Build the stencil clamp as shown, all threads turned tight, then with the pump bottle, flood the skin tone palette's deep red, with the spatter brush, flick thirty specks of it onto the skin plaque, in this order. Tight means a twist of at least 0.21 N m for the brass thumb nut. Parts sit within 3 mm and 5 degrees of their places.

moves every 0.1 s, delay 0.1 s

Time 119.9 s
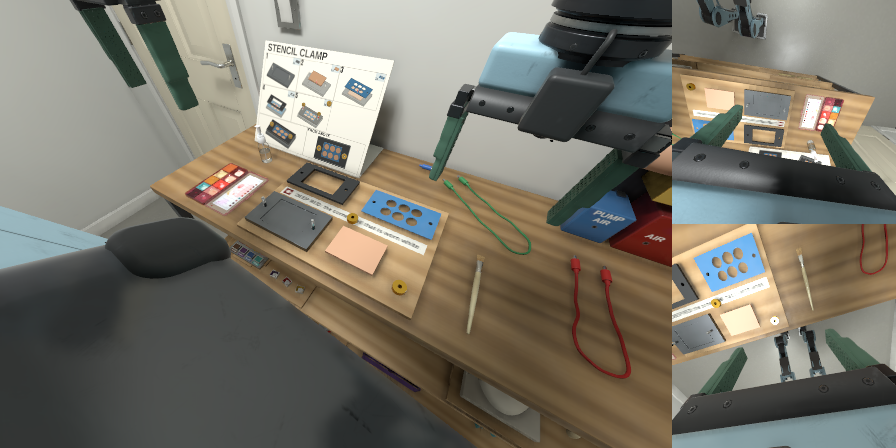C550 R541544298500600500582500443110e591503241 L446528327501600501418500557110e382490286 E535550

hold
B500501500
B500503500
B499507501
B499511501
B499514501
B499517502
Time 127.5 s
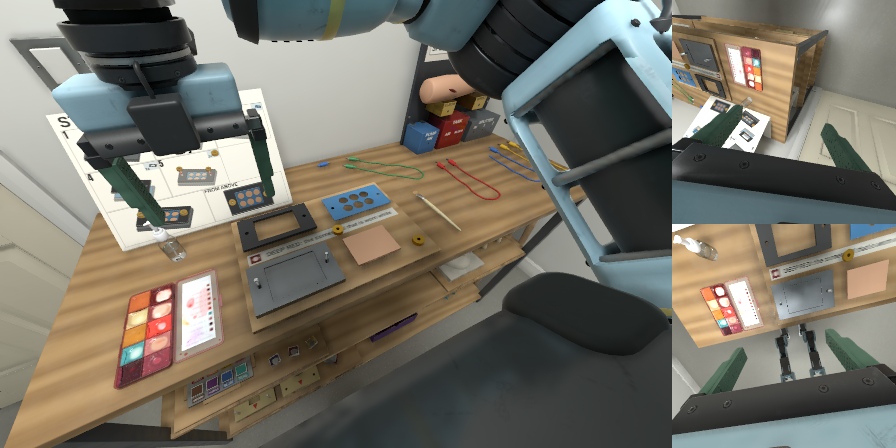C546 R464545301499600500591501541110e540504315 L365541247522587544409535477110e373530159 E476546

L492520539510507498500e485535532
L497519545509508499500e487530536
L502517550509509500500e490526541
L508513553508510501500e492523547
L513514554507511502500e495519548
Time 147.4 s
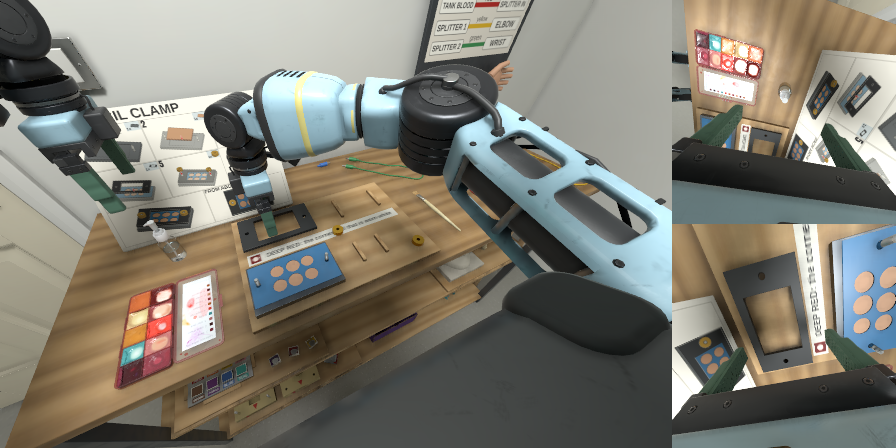C546 R458593345501600499542499409109e531530321 L408559330500600500455500590110e396528258 E476546

hold
R500500500
hold
hold
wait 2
R503504502
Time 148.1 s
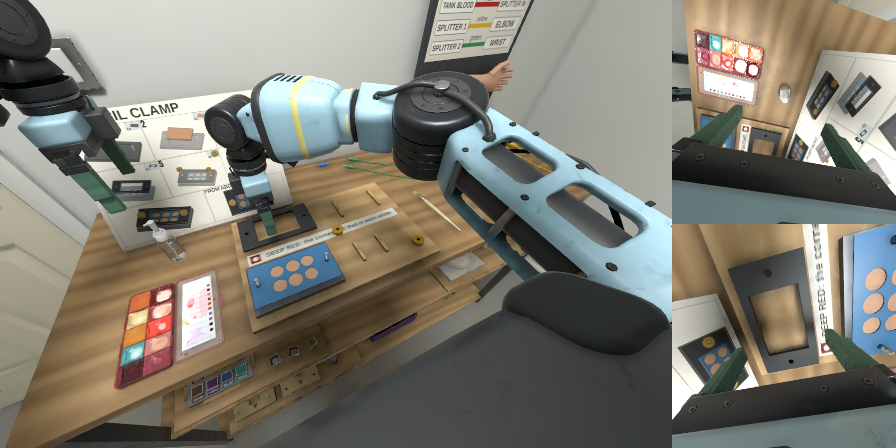C546 R457594347500600500542500409109e530531321 L408559330500600500455500590110e396528258 E476546

R507508503500499501500
R510513504
R510517505
R506517503501500500500
R502513501
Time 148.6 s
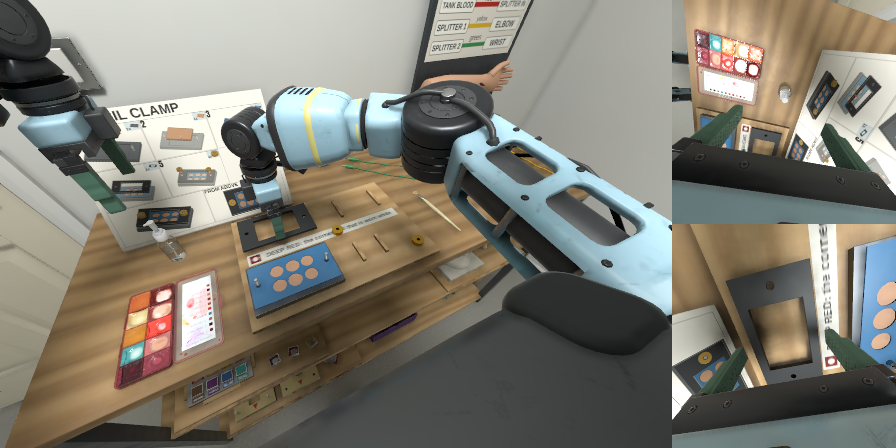C546 R461600349499600500543500410109e533533323 L408559330500600500455500590110e396528258 E476546

R500509500
R500507500
R500504500
hold
hold
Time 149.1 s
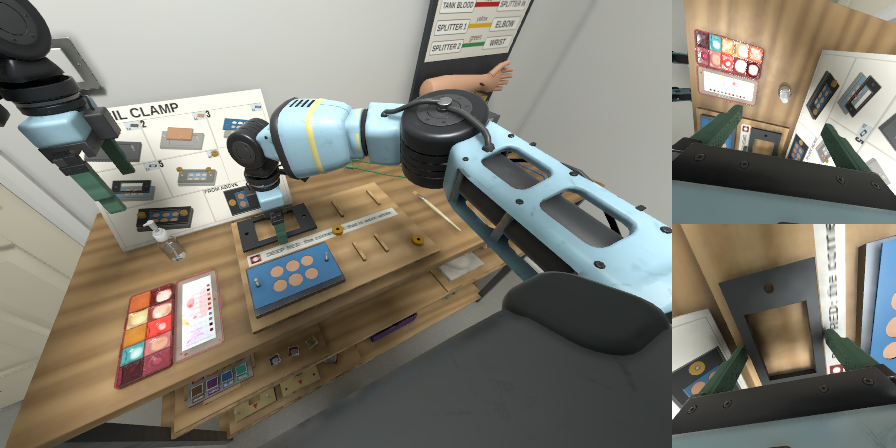C546 R461604349499600501543501410109e534536323 L408559330500600500455500590110e396528258 E476546

R500500500500500500478
hold
hold
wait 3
R500494500
R500486499
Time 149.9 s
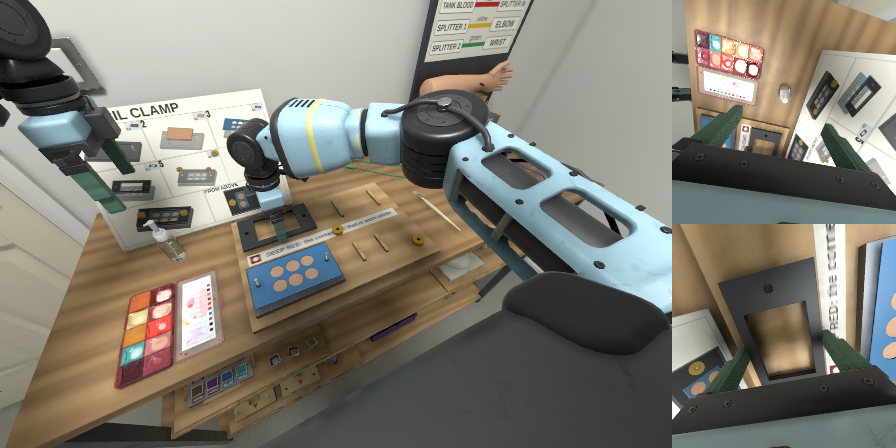C546 R461604349499600501543501410099e534536323 L408559330500600500455500590110e396528258 E476546

R501474497e504484499
R504467491e507479500
R509470481e515478501
R514479470499500500500e522479502
R518489462
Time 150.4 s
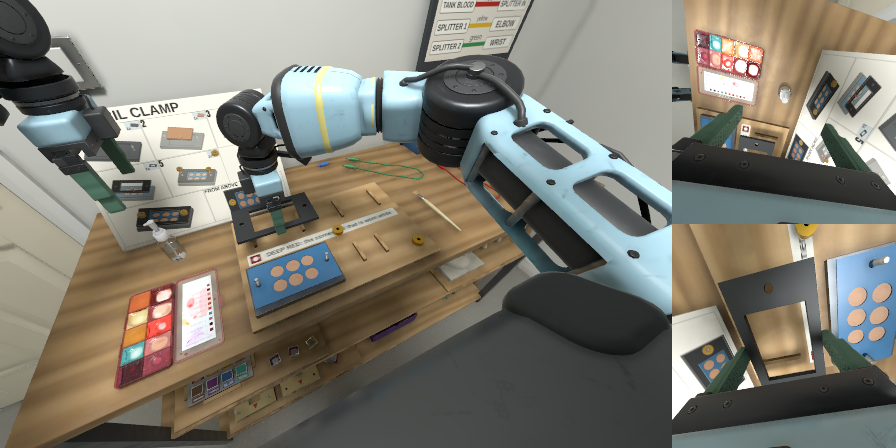C546 R463592344499600501543501410099e538527323 L408559330500600500456500590110e396528258 E476546

R520497456
R520499454
R520502456499501499500e517490500
R517506463e511491499
R513510472e507497500
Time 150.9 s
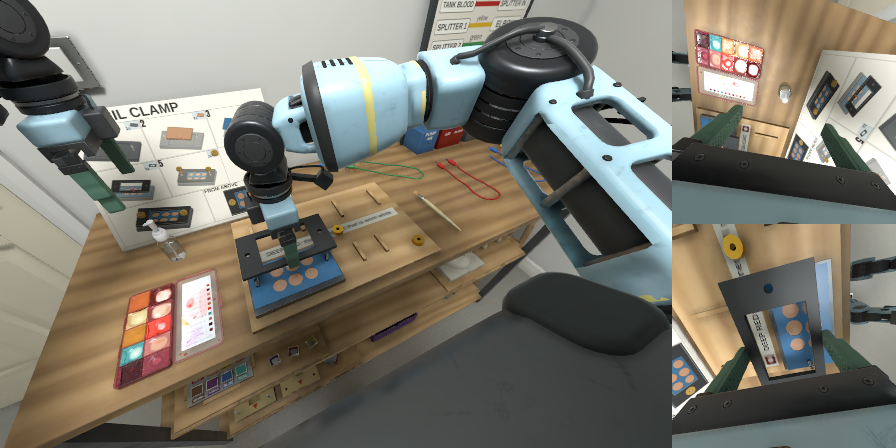C546 R475589320500600500542500409099e550520324 L408559330500600500456500590110e396528258 E476546

R507511484e501503501
R503510494
R500505499
R500502500
hold
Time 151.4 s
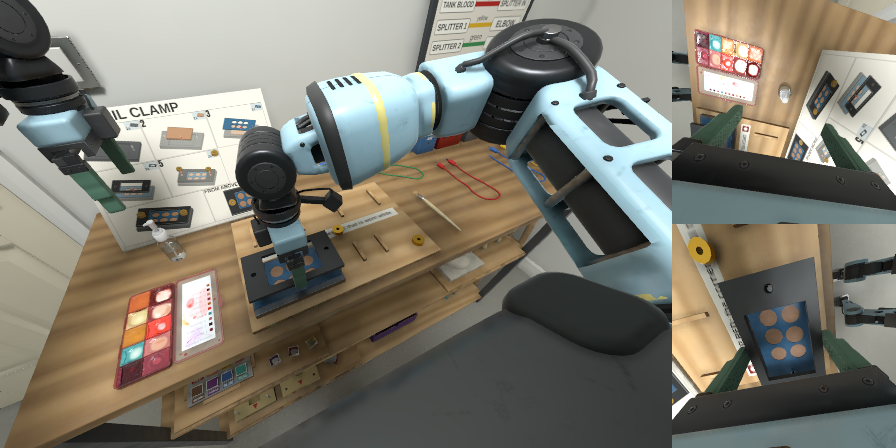C546 R478594314500600500542500409099e552520325 L408559330500600500455500590110e396528258 E476546

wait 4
R500503500
R500507500501499500500
R500509500
R500509500501500500500
R499509500
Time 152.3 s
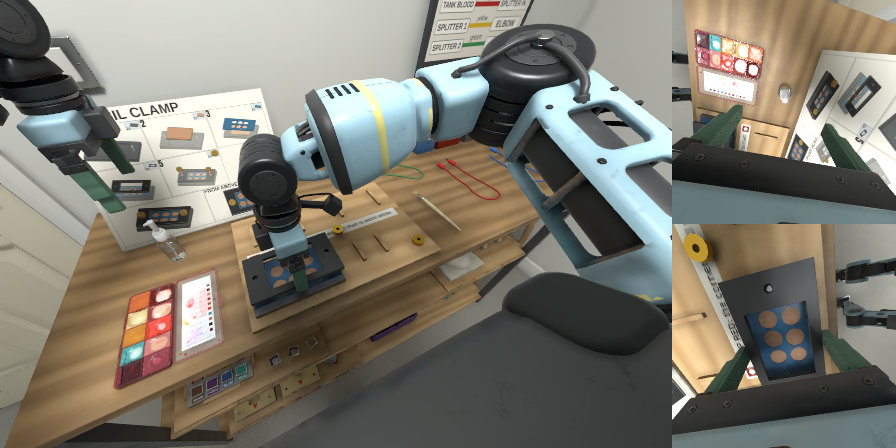C546 R478596314500600501543500410099e552521325 L408559330500600500455500590110e396528258 E476546

R499509500
R500508500
R501507500
R501505500
hold
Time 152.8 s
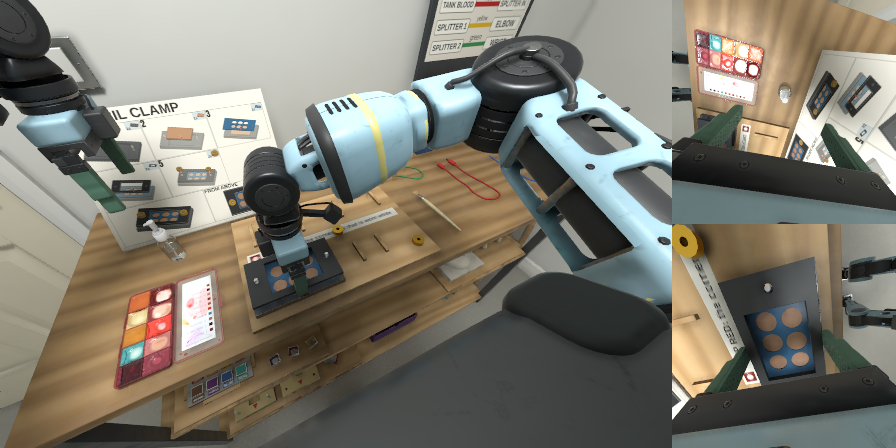C546 R477600314499600501543501409099e551524326 L408559330500600500455500590110e396528258 E476546

hold
R501503501
hold
R500502501
R500502500
hold
R500502499
R501502499
hold
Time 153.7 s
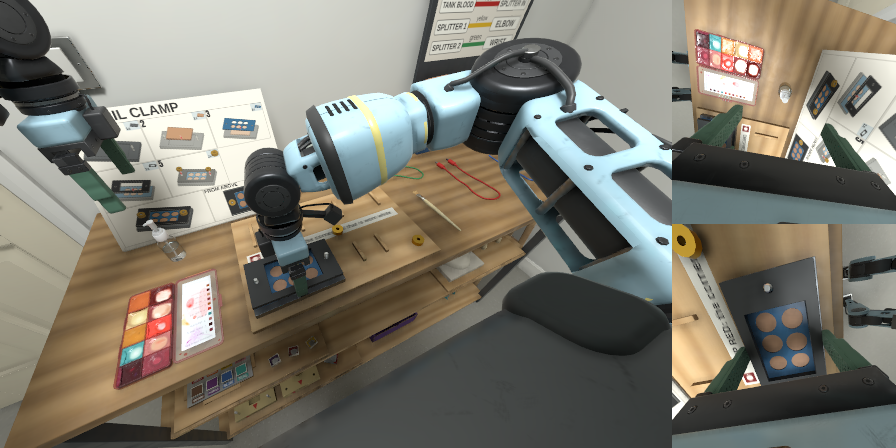C546 R477600314499600501542501409099e551524326 L408559330500600500455500590110e396528258 E476546

R502502499
R502502500
R501502501
hold
R499500501
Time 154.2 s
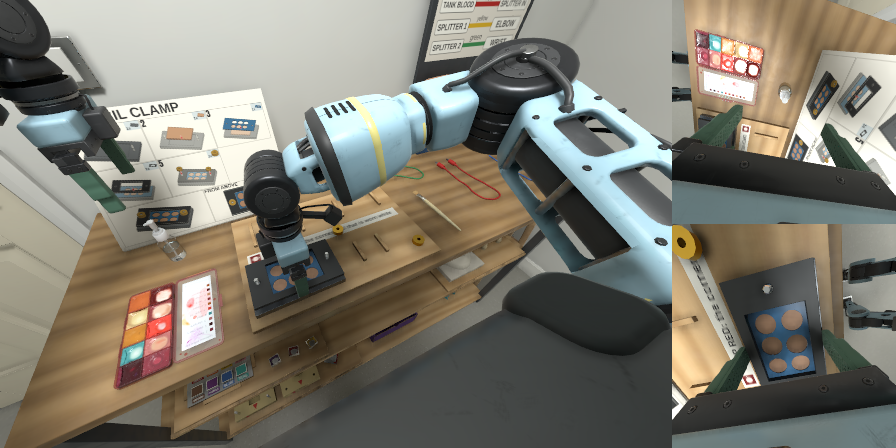C546 R478601314500600501542501409099e551524326 L408559330500600500455500590110e396528258 E476546

hold
hold
R500500500
hold
hold
hold
R500501500500500500511
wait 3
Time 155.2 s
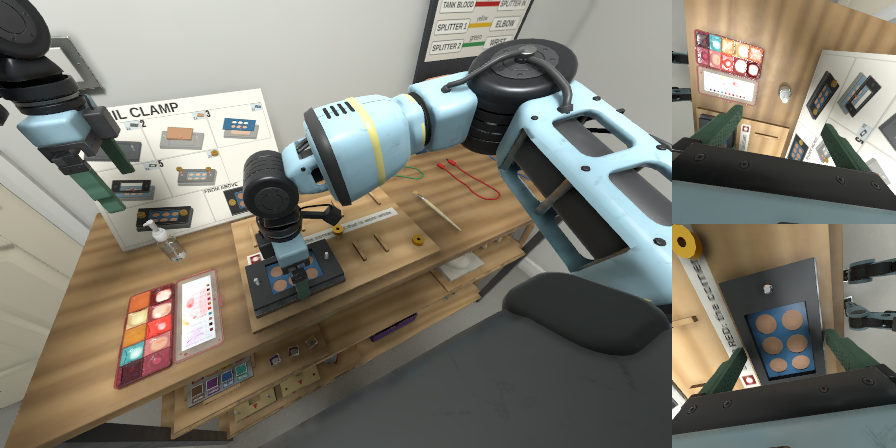C546 R478601314501600501543501410110e551524326 L408559330500600500455500590110e396528258 E476546

R500496500
R500489500
R502483503500499500493
R505481507500496500500
R508483512500488500483e512492499
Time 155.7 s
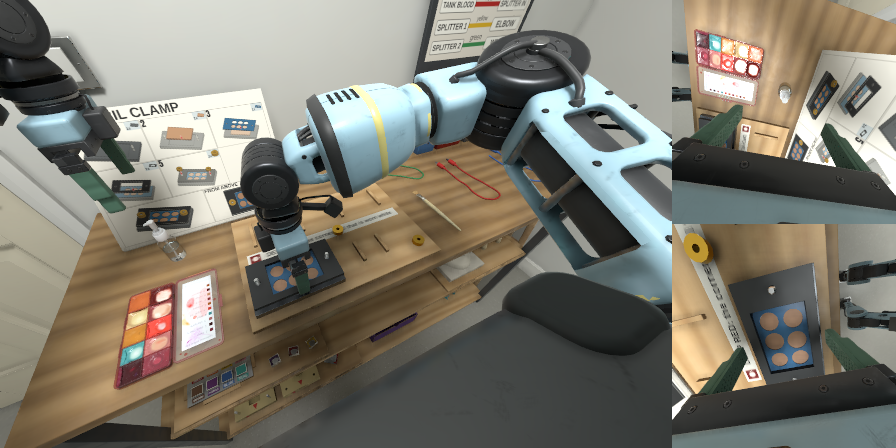C546 R478596315500600501544501410103e552522325 L408559330500600500455500590110e396528258 E476546

R511488515499475500500e516498501
R513494517499464500489e516503502
R513498518500458499500
R513499518500455499490
R513500518499455499500
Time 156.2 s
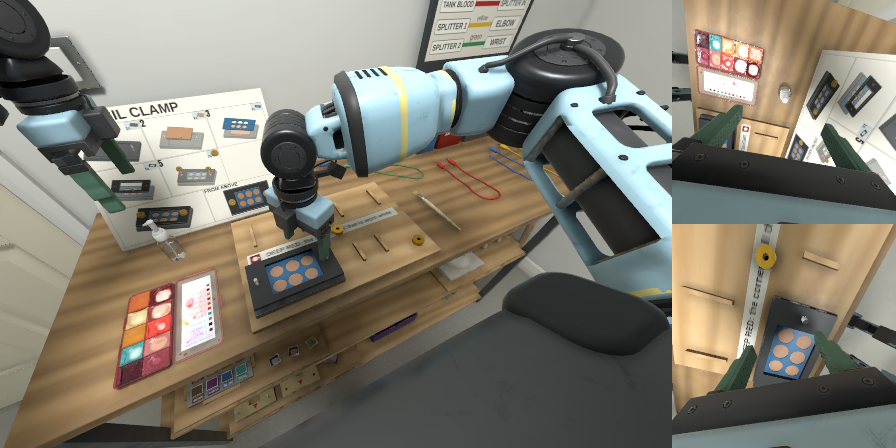C546 R484591323500600501586500450074e560522326 L408559330500600500455500590110e396528258 E476546

R513500519499454499489e513508502
R513500519500454500500e514506501
R513500518500454500489e513507501
R513501518499454499500e512508501
R513501518499455499494e512505500
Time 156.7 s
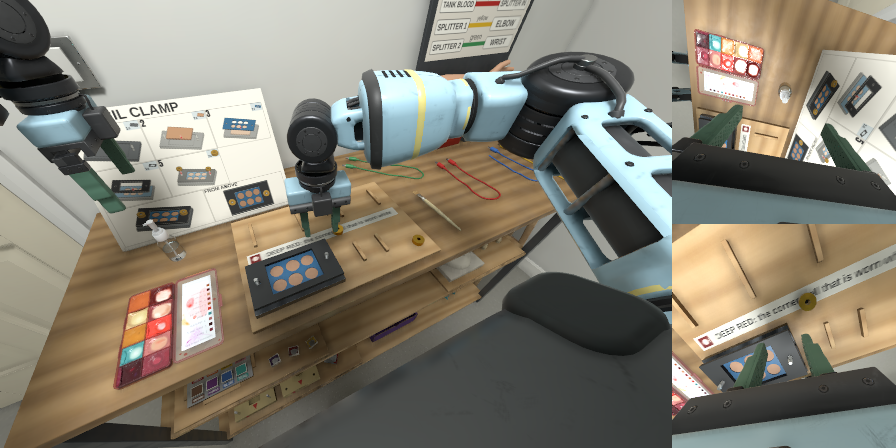C546 R491591333500600501594500533049e568527327 L408559330500600500455500590110e396528258 E476546

R513502518499455500500e511505500
R513503518500457500500e511506500
R513504518500462500500
R511507515500473500500
R508509511500486500500
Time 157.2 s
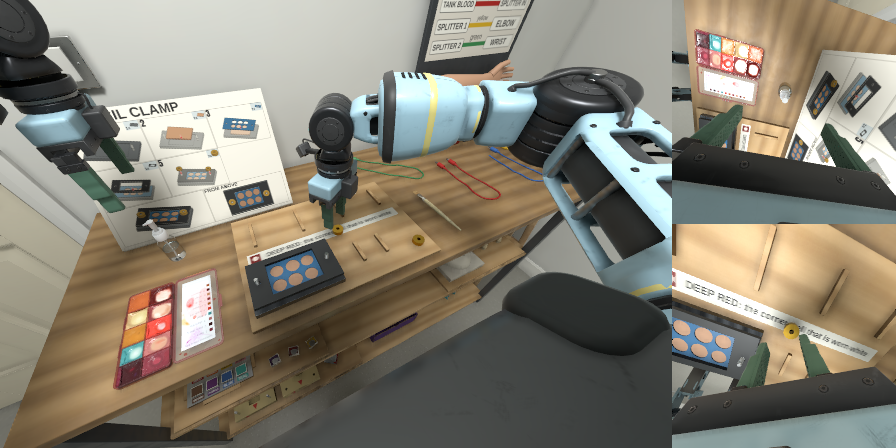C546 R498592343500600500549500587042e574530327 L408559330500600500455500590110e396528258 E476546

R505506506500495500500
R502503502
hold
hold
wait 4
R499507500500499500500
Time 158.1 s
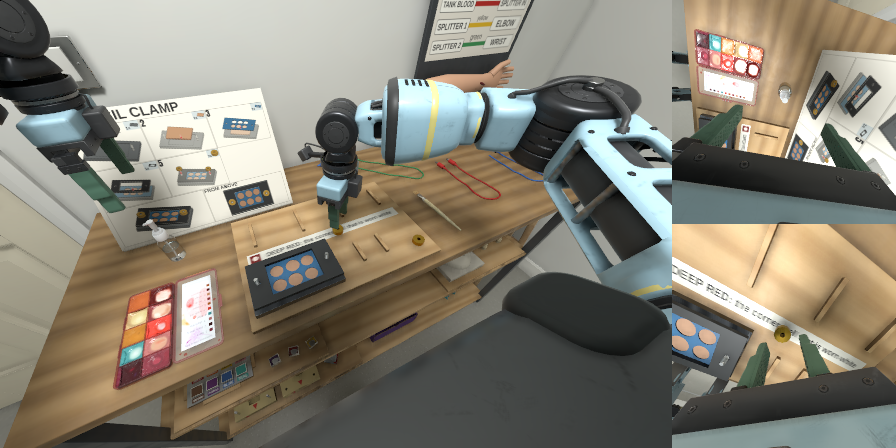C546 R500595346500600500537500593042e575532327 L408559330500600500455500590110e396528258 E476546

R497515499
R498519499500500499500
R499518499
R500514500
R500510500
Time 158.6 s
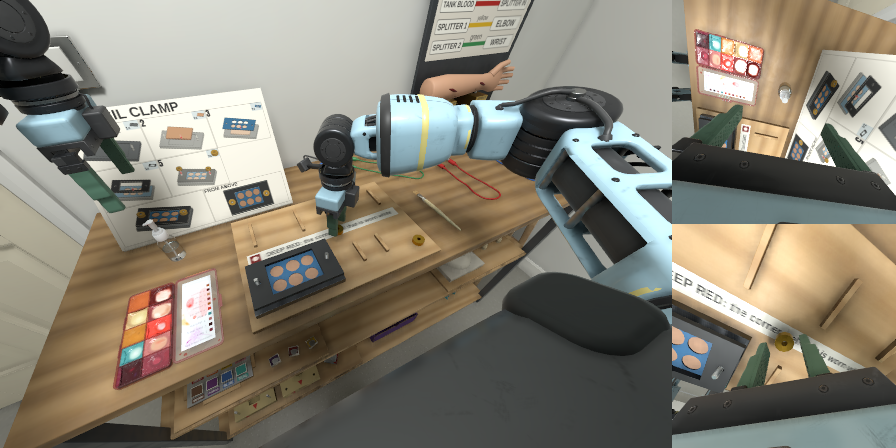C546 R499602345501600500537500593042e574536328 L409559330500600500455500590110e396528258 E476546

hold
hold
R500500500500500500472
R500500500
hold
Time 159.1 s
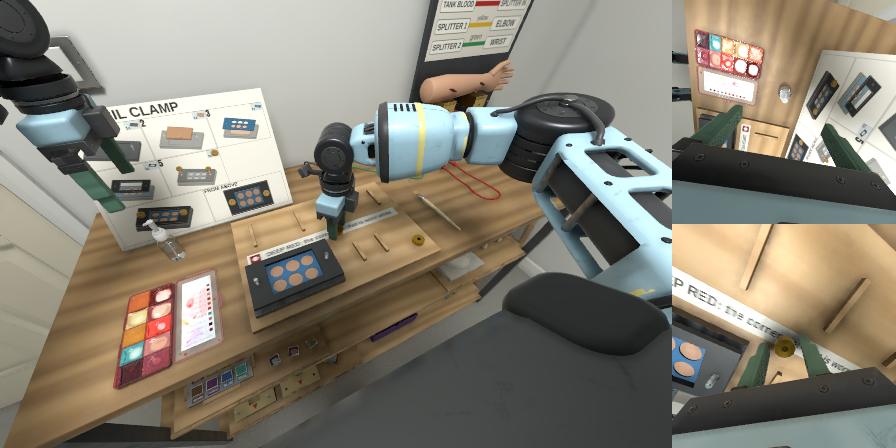C546 R499605345500600500537500593039e574537328 L408559330500600500456500590110e396528258 E476546

hold
hold
hold
R500492500e502494499
R500484500e500490499
R500480500500498500500e502487498
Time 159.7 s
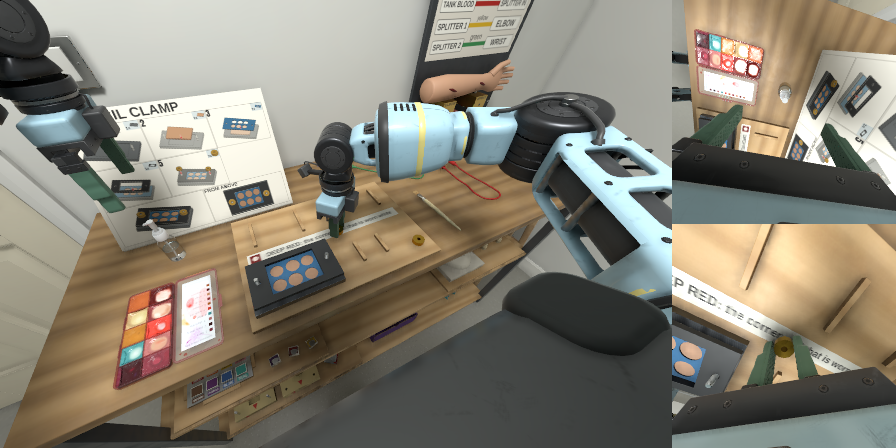C546 R499604345500600500537500593026e574536328 L408559330500600500455500590110e396528258 E476546

R500480499500494500500e501491499
R499480497500483500500e501493499
R499482494499472500500e501494499
R498481493499465500500e501492499
R498487489499461500500e501496499
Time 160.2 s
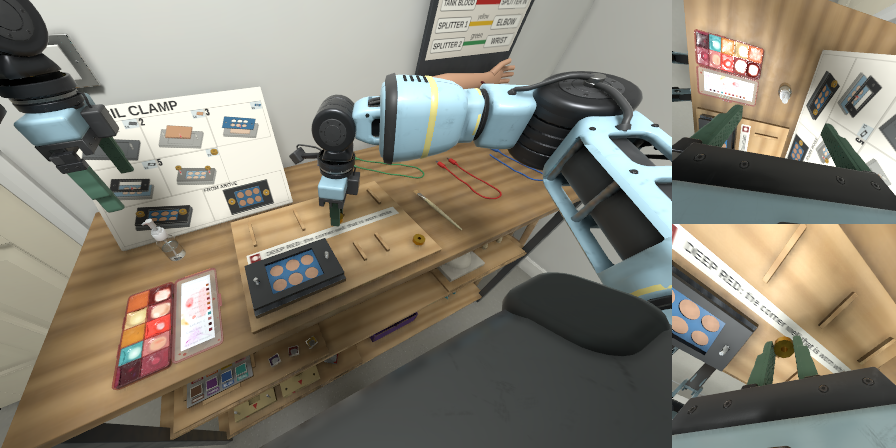C546 R499592344500600500513500599026e574531327 L409558330500600500455500590110e396528258 E476546

R497491486500459500500e500498500
R496492484500458500500e499499500
R496495482499458500500e499500500
R496499482499459500500e499500500
R496499482500459500500e498501501
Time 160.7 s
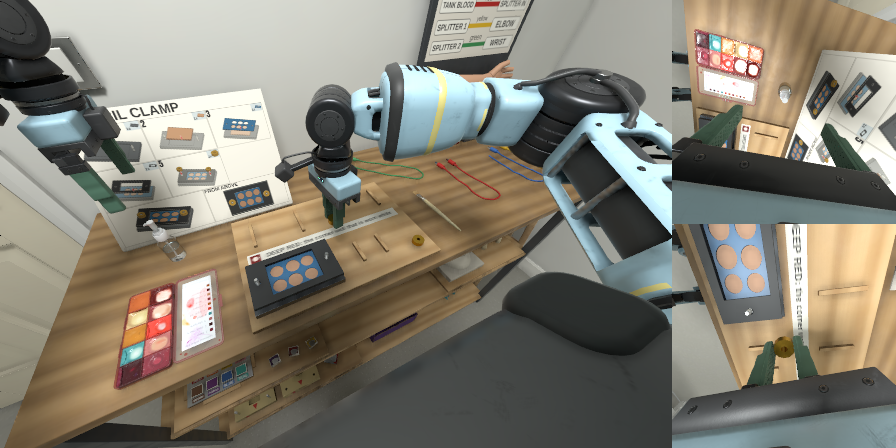C546 R497588336500600500440500580026e574530327 L408559330500600500455500590110e396528258 E476546

R496499482500458500500e498502501
R496501482499458500500e497501501
R496503482499459500500
R496505483499464500500
R496508485500470500500
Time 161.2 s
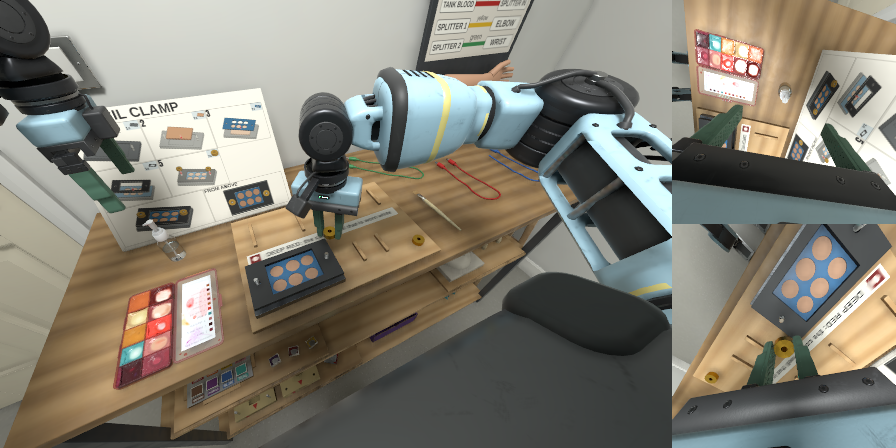C546 R495588326500600500401500514026e573531327 L408559330500600500455500590110e396528258 E476546

R497510490500481500500
R499510495500492500500
R500507498
R500502500500499500500
hold
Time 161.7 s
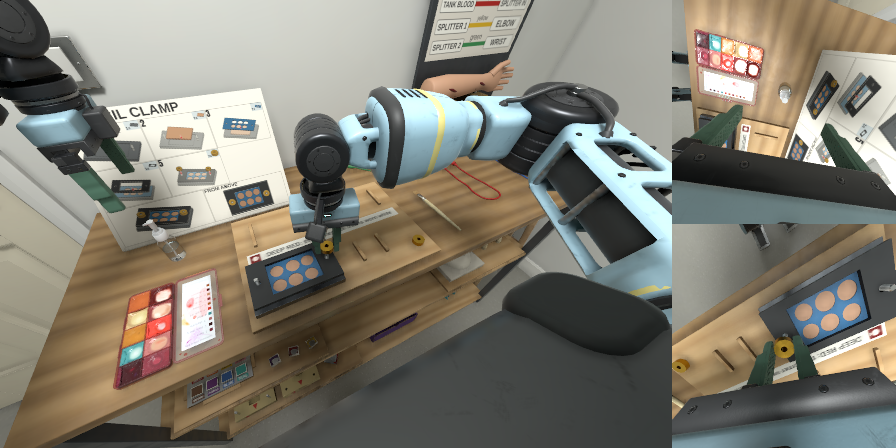C546 R494593321500600500401500483026e571534328 L408559330500600500455500590110e396528258 E476546

hold
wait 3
R500503499500500501500
R499506498
R499508499
R500509499e499500500
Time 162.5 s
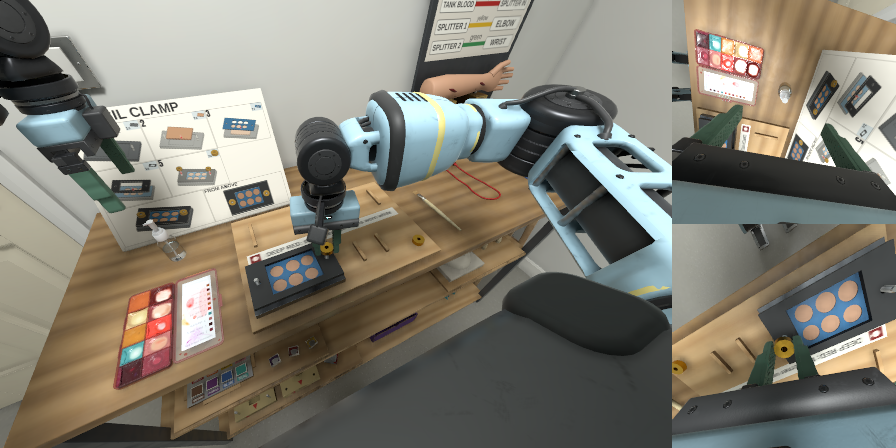C546 R494594321500600500402500483026e571535328 L408559330500600500456500590110e396528258 E476546

R500509500
R500506500
R500504500
hold
hold
R500503500500522501500
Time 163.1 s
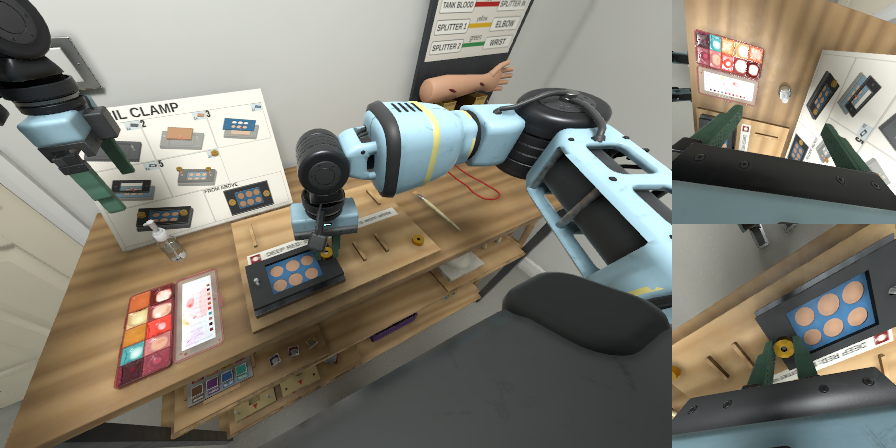C546 R494597321499600500402499483025e571536328 L408559330500600500455500590110e396528258 E476546

R500502500500545501500
R500502500500553500500e501499500
R500502500500553500500
R500502500500553500500e501498500
R501502500500554500500
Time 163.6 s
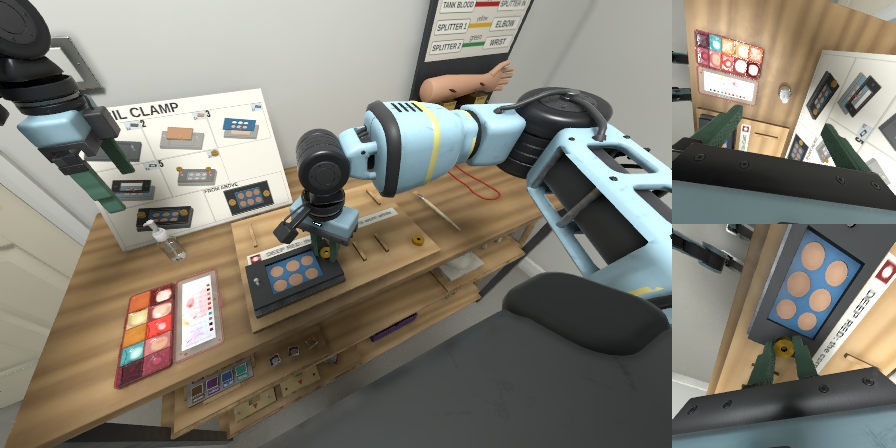C546 R494597321499600500414499552025e571535328 L408559330500600500455500590110e396528258 E476546

R501502500500554500500e502498500
R501502500500554500500
R501502500500554500500e500495499
R501502500500553500500
R501502500500553500500
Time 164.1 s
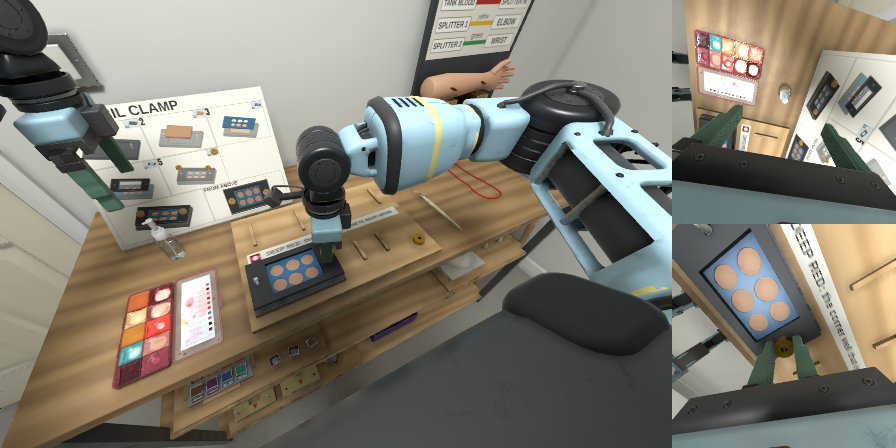C546 R494597321499600500498500600025e571534328 L409559330500600500456500590110e396528258 E476546

R501501500500554500500e500498500
R501501499500554500500
R501501499500553500500
R501501499500553500500e500495500
R500501499500553500500
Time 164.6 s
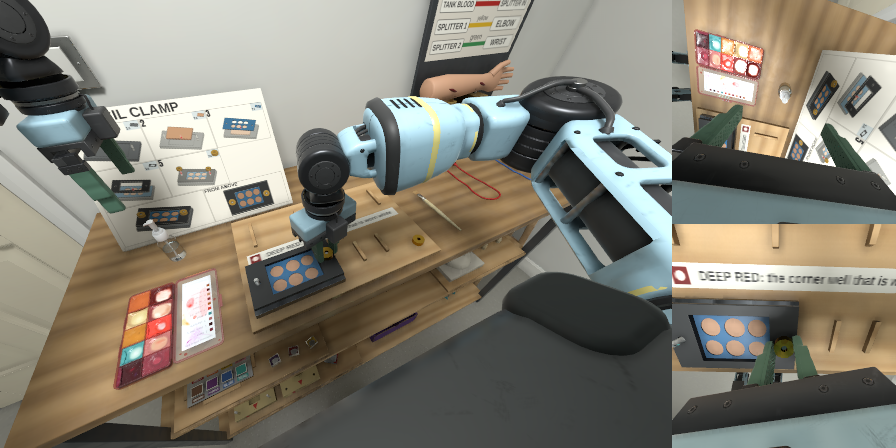C546 R494597321499600500583501556025e571532328 L408559330500600500455500590110e396528258 E476546

R500501499500554500500
R500501499500553500500
R500501499500553500500e499495499
R500501499500553500500
R499501499500553500500
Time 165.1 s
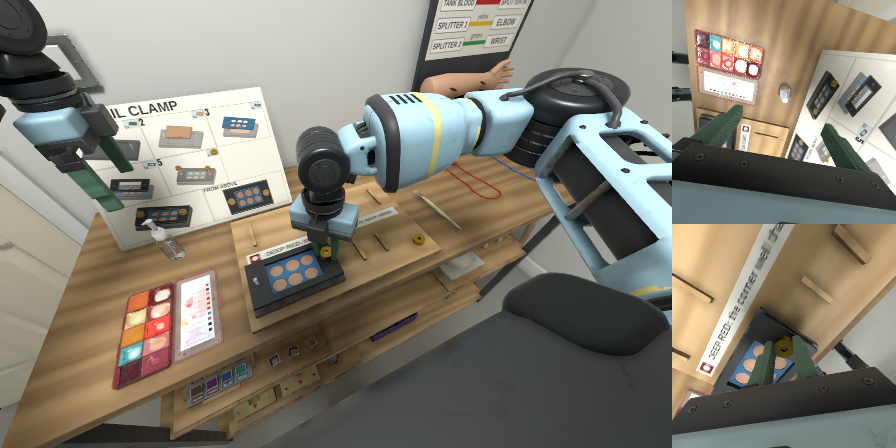C546 R494597321499600500592500461025e571530327 L409558330500600500456500590110e396528258 E476546

R499500499501550500500e500495499
R499500500501535500500
R499501500500519500513
hold
hold
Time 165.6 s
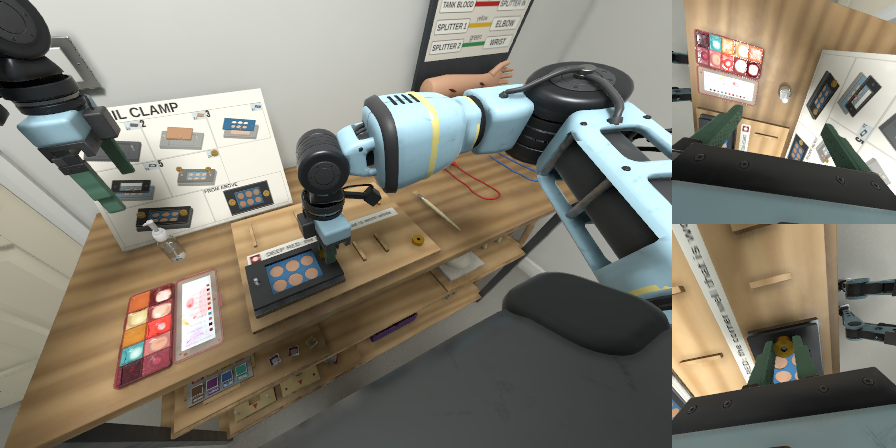C546 R494597321500600500541500409026e570529327 L408559330500600500455500590110e396528258 E476546

R500500500501500500500
R500499500501497500500
R500499500500478500500 L500500500
R500500500500458500500
R500501500500450500500e501502501
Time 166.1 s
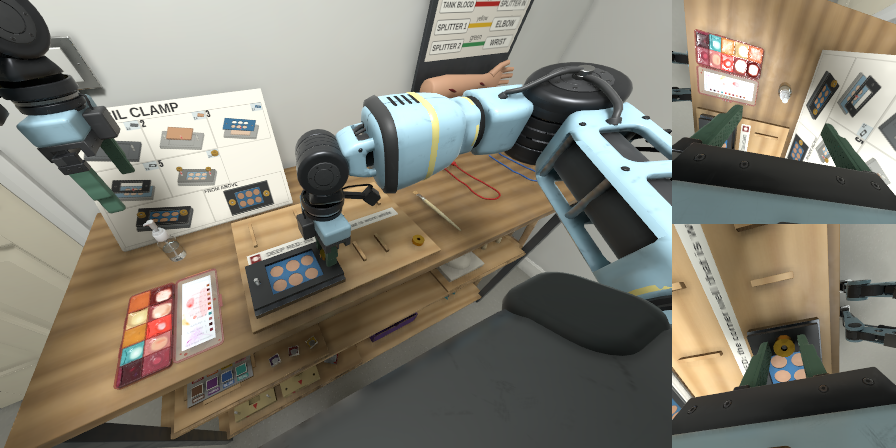C546 R494597321500600500552500415038e570529327 L408559330500600500455500590110e396528258 E476546

R500500500500449500500
R500499500500448500500
R500500500500448500500e501502501
R500500500500448499500
R500500500500448499500
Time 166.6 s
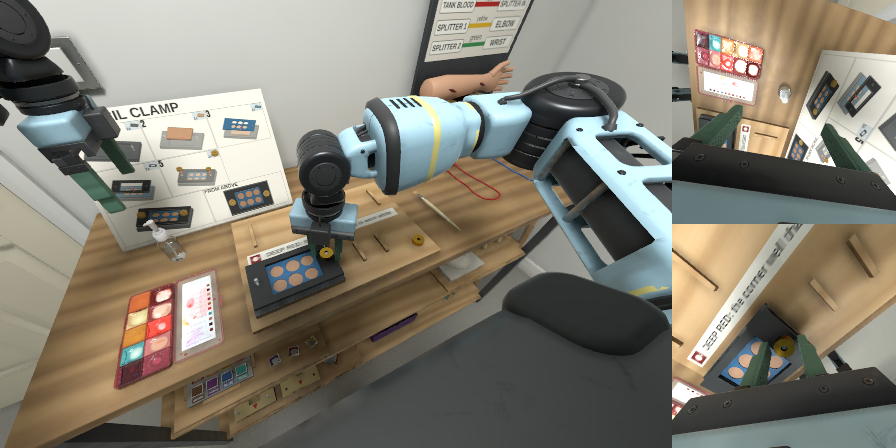C546 R494597321499600500600501494038e571531327 L408559330500600500455500590110e396528258 E476546

R500500500500448500500e500502500
R500501500500448500500
R500500500500448500500
R501501500500448499500
R500500501500448500500e499500500
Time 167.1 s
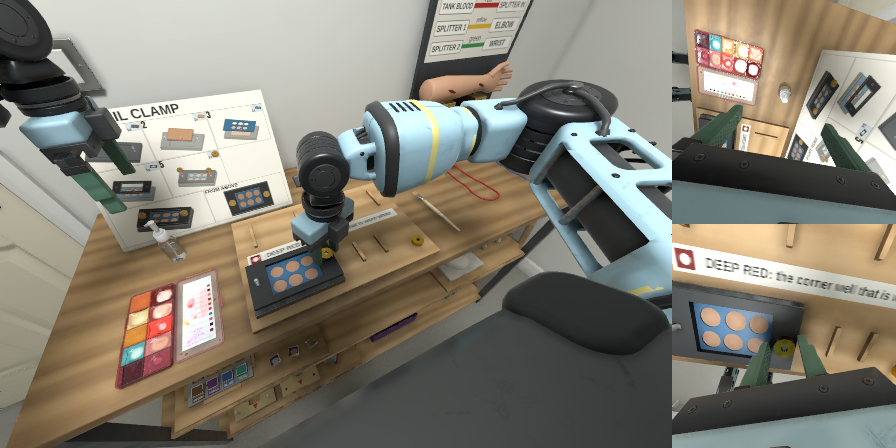C546 R494598321499600500560501580038e571534328 L408560331500600500455500590110e396529258 E476546

R500500500500448500500
R500499500500448500500
R500499500500448500500
R500500500500448500500e499501500
R500501500500448500500
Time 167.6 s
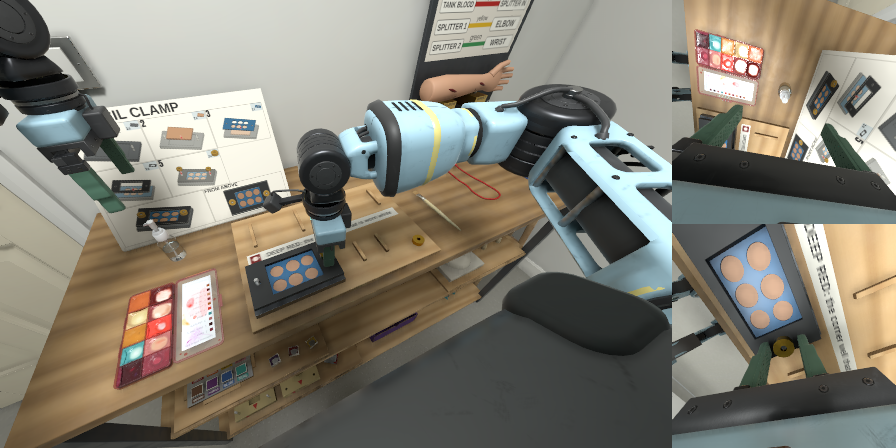C546 R494597321499600500467500594038e571535328 L408559330500600500455500590110e396528258 E476546

R500500500501448500500
R500501500501448500500e499501500
R500500500500448500500
R500500500500449499500
R501500500500449499500
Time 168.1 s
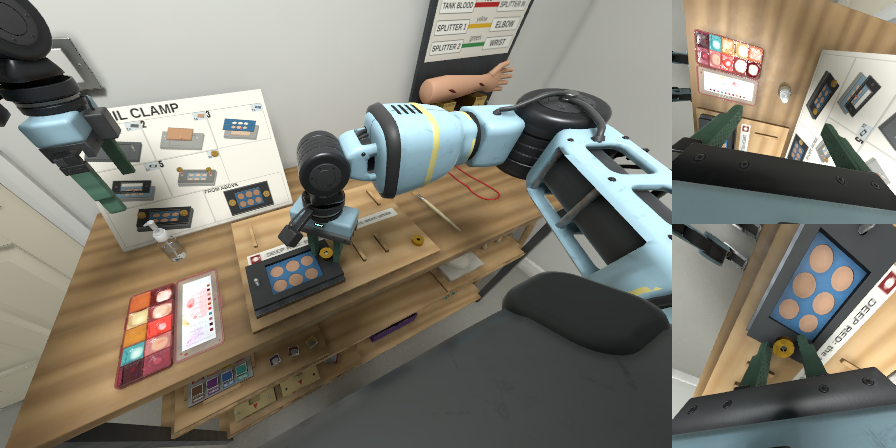C546 R494598321499600500403499524038e571536328 L408559331500600500456500590110e396528258 E476546

R500500500500448500500e499500500
R500500500500448500500
R500500500500448500500
R500500500500448500500e499501500
R500500500500452500500
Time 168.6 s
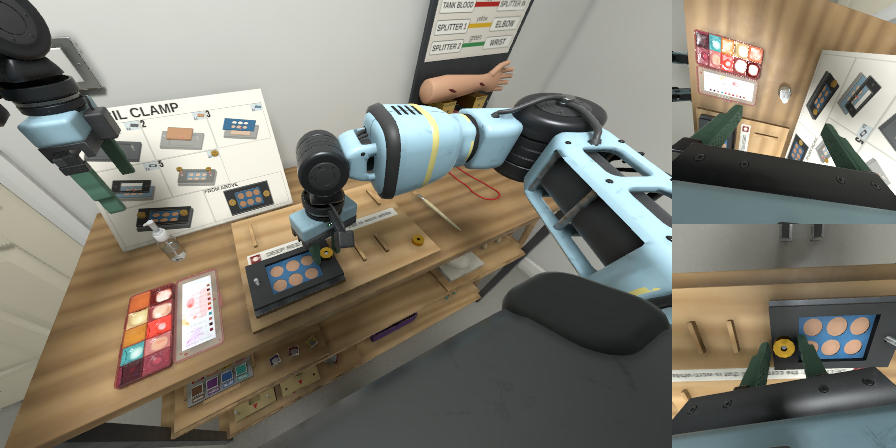C546 R494598321499600500426499433038e571537328 L408559330500600500455500590110e396528258 E476546

R500500500500470500500
R500500500500489500500
R500500500
R500500500500500500476
hold
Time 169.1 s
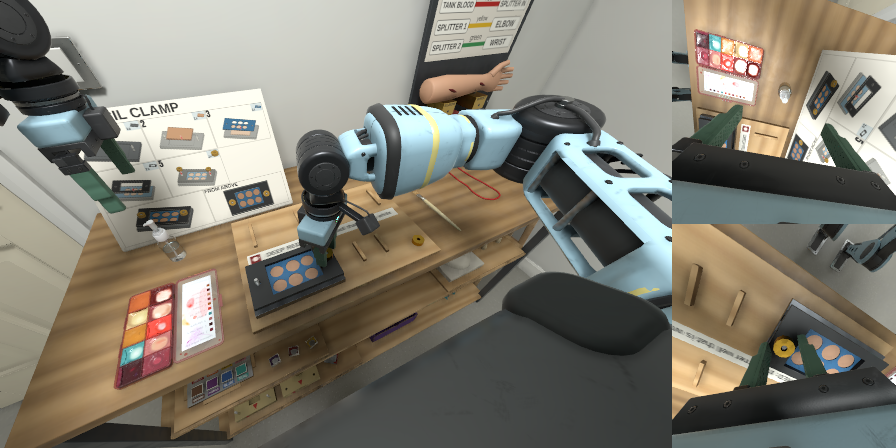C546 R494598321499600500464500407038e571538328 L408559330500600500455500590110e396528258 E476546

hold
hold
hold
hold
R500500500500524500500
R500500500500547500500e501498500
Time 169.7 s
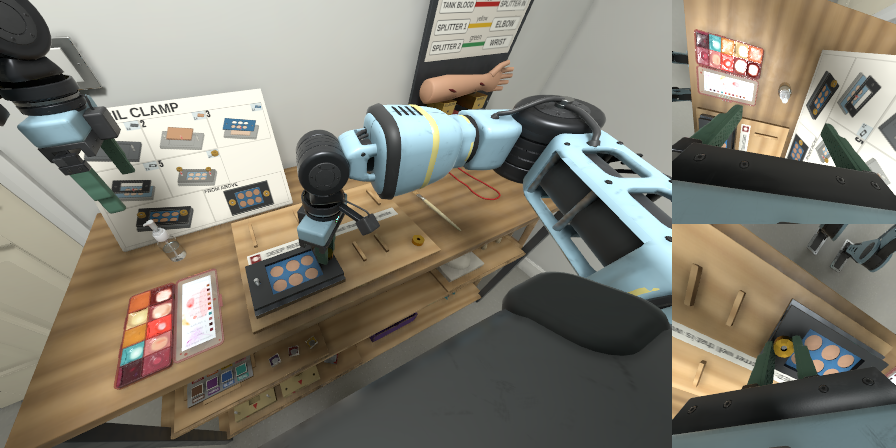C546 R494598321499600500460500408025e571538328 L408559330500600500455500590110e396528258 E476546

R500500500500554500500
R500500500500555500500e501497500
R500500500500555501500
R500500500500555500500e502498500
R500500500500555501500
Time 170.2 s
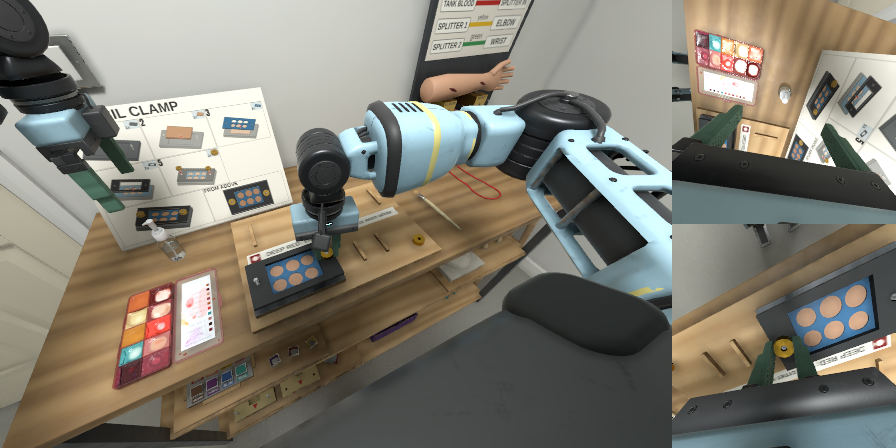C546 R494597321499600500401499487025e571536328 L409558330500600500456500590110e396528258 E476546

R500500500500555501500e500495499
R500500500500555500500
R500500500500556500500
R500500500500556501500e501499500
R500500500500555501500
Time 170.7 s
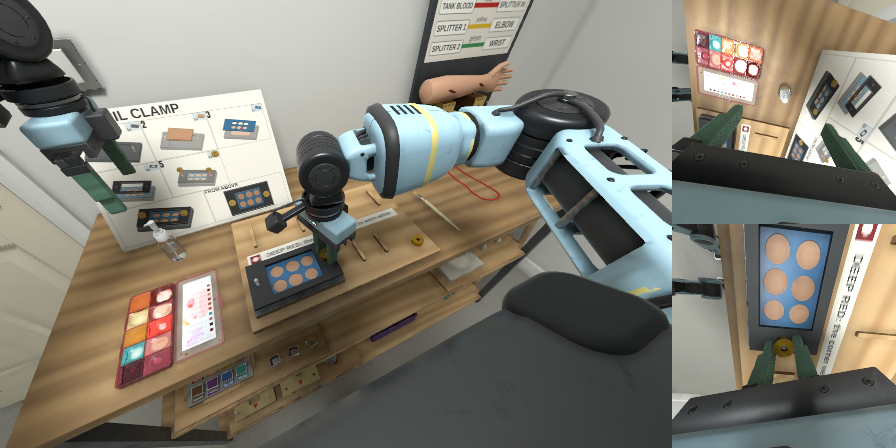C546 R494598321499600500439500579025e571536328 L408559330500600500455500590110e396528258 E476546

R500500500501555500500e501497500
R500500500501555500500
R500500500501555500500e498494499
R500500500501555500500
R500500500500555500500
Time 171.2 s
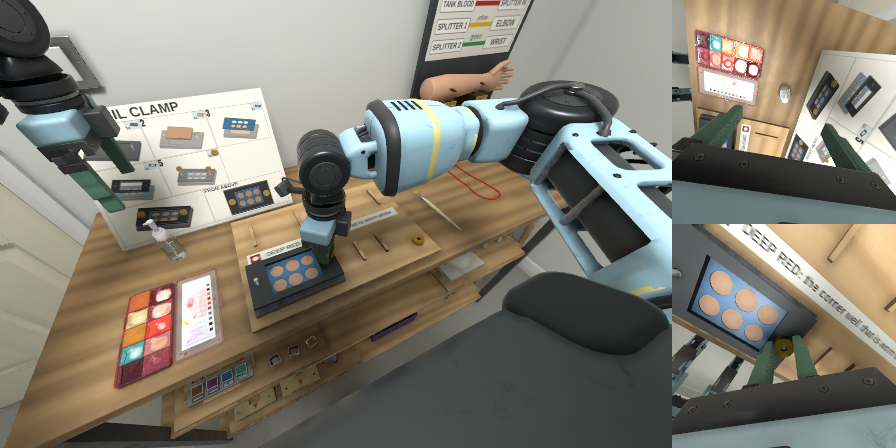C546 R494598321499600500527500596025e571534328 L408559330500600500456500590110e396528258 E476546

R500500500500555500500e499498500
R500500500501555500500
R500500500501556500500e499494500
R500500500500556500500
R500500500500555500500
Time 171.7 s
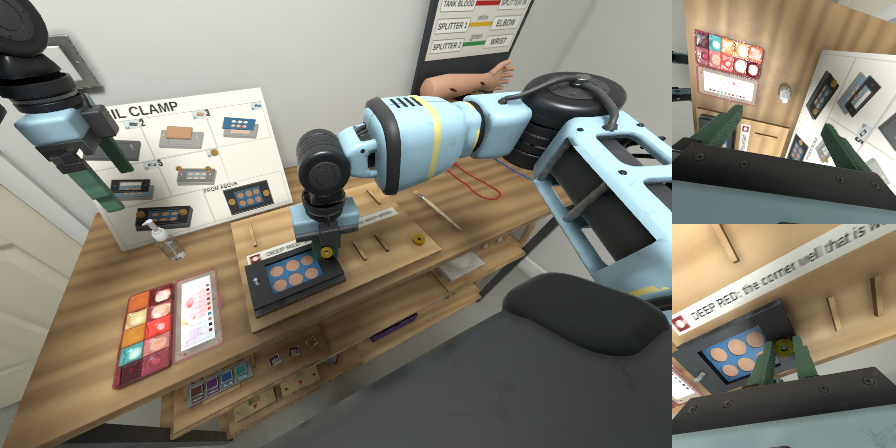C546 R494597321499600500599501514025e571531327 L409558330500600500456500590110e396527258 E476546

R500500500500555500500e498495499
R500500500500555500500
R500500500500555500500
R500500500500552500500e500498500
R500500500500537500500
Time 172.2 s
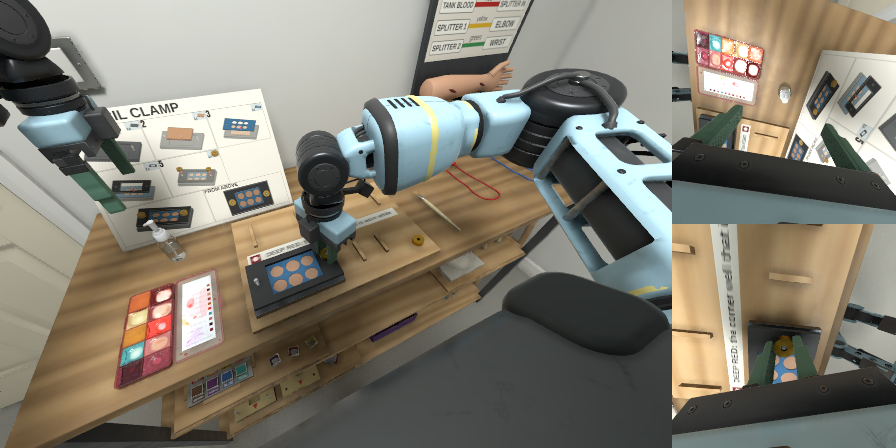C546 R494598321500600500563500422025e570530327 L408559330500600500455500590110e396528258 E476546

R500500500500519500513
R500500500500507500500
hold
hold
R500500500501497500500
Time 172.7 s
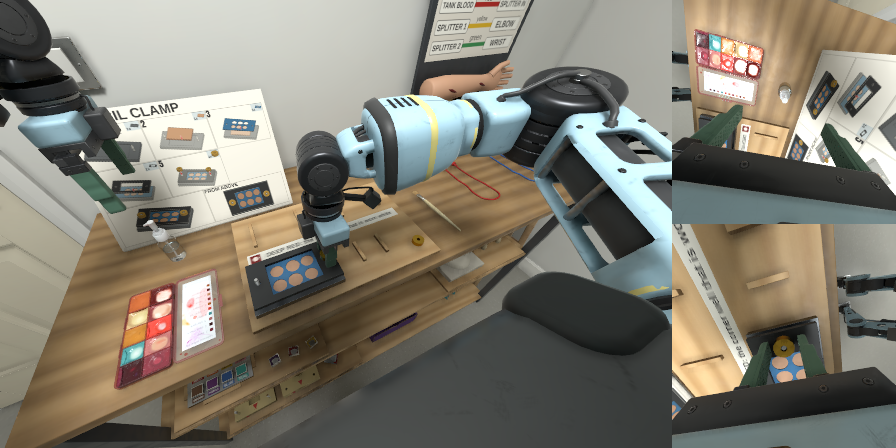C546 R494598321500600500540500408038e570530327 L408559330500600500455500590110e396528258 E476546

R500500500500478500500
R500500500500458500500e501501501
R500500501500450500500
R500500500500449500500
R500500500500448500500e500501500
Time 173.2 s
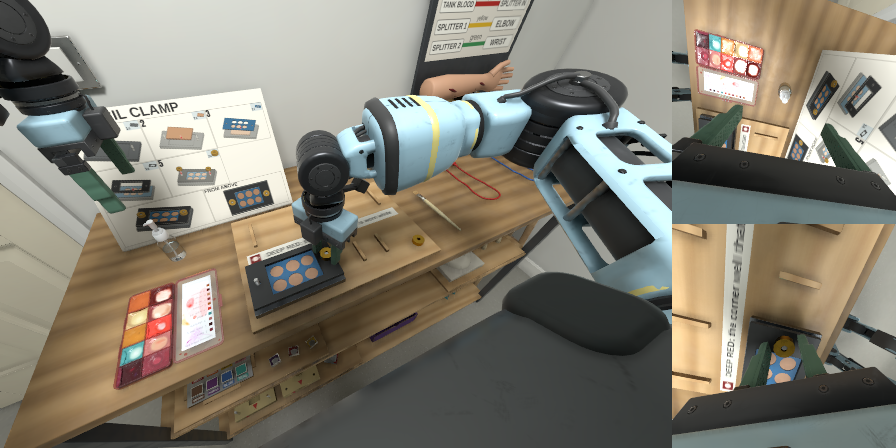C546 R494598321499600500585501448038e570531327 L408559330500600500455500590110e396528258 E476546

R500501500500448500500
R500500500500448500500
R501501500500448499500
R500499500500448500500e499500500
R500500500500448500500
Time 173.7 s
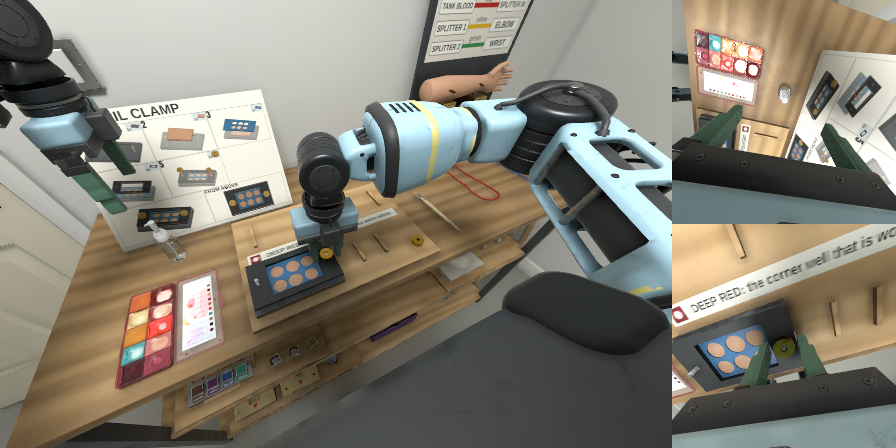C546 R494599321499600500591501542038e571533328 L408559331500600500455500590110e396529258 E476546

R500500500500448500500
R500500500500448500500
R500500500500448499500e499500500
R500500500501448500500
R500500500500448500500
